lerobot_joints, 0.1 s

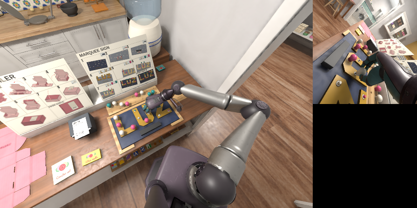R joints 16 88 85 106 -45 48 -78, 291 375 72, -5 35 -93, -79 56 26, 18, tips 15 30 124, 24 64 126, 6 62 125, -10 43 56, -22 42 51. Torso joints 687. Base. Camera 3 184 717, 46 23 -86, 44 -90 0
{"j1.pos": 16.5, "j2.pos": 88.1, "j3.pos": 84.9, "j4.pos": 106.0, "j5.pos": -45.1, "j6.pos": 48.2, "j7.pos": -78.2, "grip.pos": 19, "thumb_x.pos": 15.0, "thumb_y.pos": 29.5, "thumb_z.pos": 124.3, "index_x.pos": 24.4, "index_y.pos": 63.8, "index_z.pos": 125.7, "middle_x.pos": 6.2, "middle_y.pos": 61.8, "middle_z.pos": 125.2, "ring_x.pos": -10.0, "ring_y.pos": 42.9, "ring_z.pos": 55.7, "little_x.pos": -21.8, "little_y.pos": 41.6, "little_z.pos": 50.8, "t1.pos": 687.0, "forward.pos": 0.0, "left.pos": 0.0, "turn_left.pos": 0.0}

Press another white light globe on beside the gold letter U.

{"j1.pos": 16.6, "j2.pos": 88.2, "j3.pos": 84.8, "j4.pos": 106.3, "j5.pos": -45.0, "j6.pos": 48.1, "j7.pos": -78.2, "grip.pos": 3, "thumb_x.pos": 17.0, "thumb_y.pos": 48.1, "thumb_z.pos": 119.0, "index_x.pos": 22.1, "index_y.pos": 51.4, "index_z.pos": 121.7, "middle_x.pos": 5.9, "middle_y.pos": 53.5, "middle_z.pos": 121.9, "ring_x.pos": -10.2, "ring_y.pos": 43.8, "ring_z.pos": 55.2, "little_x.pos": -21.3, "little_y.pos": 41.5, "little_z.pos": 51.0, "t1.pos": 687.0, "forward.pos": -0.1, "left.pos": 0.1, "turn_left.pos": 0.0}
